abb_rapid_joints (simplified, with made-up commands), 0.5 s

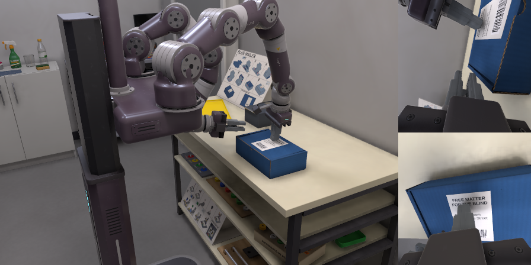R joints -15 62 7 90 35 19 -18, 491 -34 92, 4 21 -98, -1 -98 -21, 0. L joints -24 60 67 82 11 -107 -82, 413 79 113, 96 -22 -18, -18 0 -98, 12. Torso joints 788. Base. Camera -246 -1017 635, 37 84 -39, 91 -41 -4
T_ROB_R: MoveAbsJ [-14.6,62.1,6.5,90.0,35.2,19.0,-17.7], v10, fine, tool0;
T_ROB_R: g_MoveTo 0.0;
T_ROB_L: MoveAbsJ [-23.6,59.7,66.6,81.5,10.7,-107.2,-82.4], v10, fine, tool0;
T_ROB_L: g_MoveTo 12.2;
Set_torso [788.1];
Set_base [0.0,0.0,0.0];

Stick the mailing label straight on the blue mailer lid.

T_ROB_R: MoveAbsJ [-15.3,59.9,11.8,91.4,44.3,15.3,-26.5], v60, fine, tool0;
T_ROB_R: g_MoveTo 0.3;
T_ROB_L: MoveAbsJ [-1.3,48.7,66.0,90.7,-11.8,-96.9,-90.9], v200, fine, tool0;
Set_torso [789.3];
Set_base [-0.1,0.0,0.0];
